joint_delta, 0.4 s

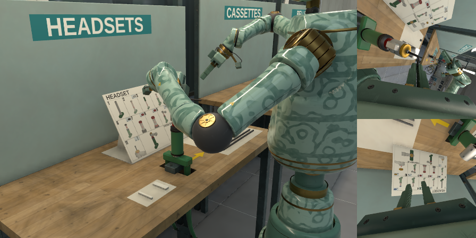R joints 125 61 -121 136 77 -69 91, 462 -214 1114, 63 16 -76, -24 97 1, 25. L joints 49 43 -43 109 124 -76 -113, 444 78 1083, 1 -87 -50, 2 -50 87, 4. Torso joints 381. Base. Camera 55 1083 1349, 36 -88 -30, -93 -37 -1

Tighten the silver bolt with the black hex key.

L523482491446578429449496
